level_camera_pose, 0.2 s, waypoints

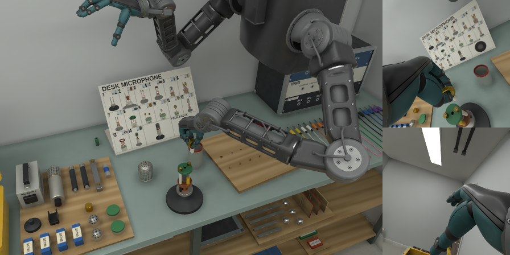R -251 380 926, -57 57 -59, -59 -79 -19, 96, tips 15 -12 123, 21 106 124, 4 106 125, -13 107 122. L 17 754 873, -3 100 4, 65 5 -76, 5, tips 15 -36 124, 24 -57 125, 6 -56 125, -10 -42 56. Base. Camera 1009, 1 62 78, 100 -2 0
R437595482443557441441421481096t500500500i500500500m500500500r500500500 L504689468497600504565505424005t500500500i500500500m500500500r500500500 B500500500

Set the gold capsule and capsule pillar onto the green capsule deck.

L499689461497600504564505423000t502487495i498508497m499507497
